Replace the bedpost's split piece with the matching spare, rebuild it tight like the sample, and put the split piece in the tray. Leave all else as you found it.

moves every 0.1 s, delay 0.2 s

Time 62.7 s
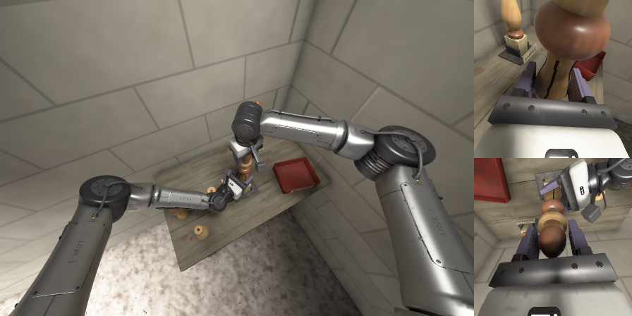C558 R506618326500600500409500458051e583571299 L509655329567517572573500432055e412600283 E496558

R499500500500555500500
R500500500500555500500e500501500
R500501500500552500460
R500500500500533500460
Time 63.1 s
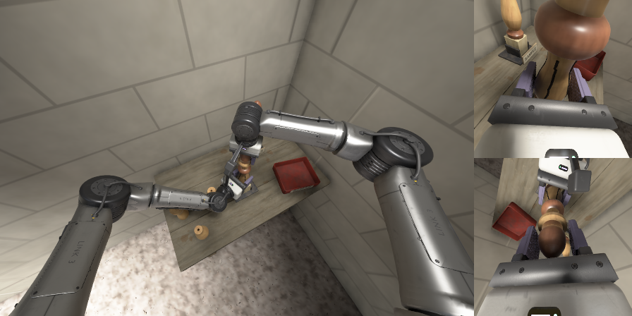C558 R506618326500600500408500538051e583573299 L509655330567517572573500432055e412600283 E496558

R500500500500511500460
hold
R499500500500500500460
R499500501500500500490
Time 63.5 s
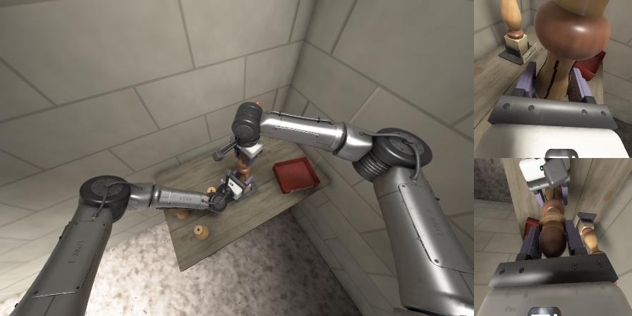C558 R506619326500600500430500571041e583573299 L509655330567517572573500432055e412600283 E496558

R499500501500496500490
R499500501500477500490
R499499501500456500500e501495500
R499499501500446500500
